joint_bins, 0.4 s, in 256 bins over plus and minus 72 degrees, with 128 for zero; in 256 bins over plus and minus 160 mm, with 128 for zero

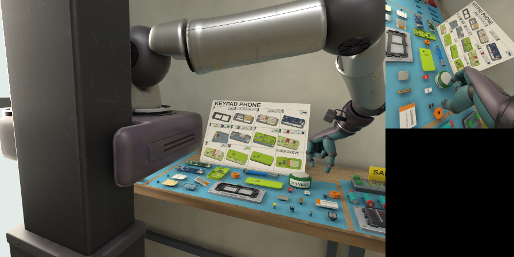R joints 80 82 63 69 -31 57 -84, 496 -341 892, 0 0 -100, 67 74 1, 23, tips 15 20 124, 15 73 125, 6 43 75, -10 40 66, -21 39 59. Torso joints 767. Base. Camera -334 -307 1130, 89 43 -17, 44 -90 2

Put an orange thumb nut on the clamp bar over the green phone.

126 133 127 117 128 132 122 64 128 128 128 128 128 128 128 128 128 128 128 128 128 128 128 128 128 128 128
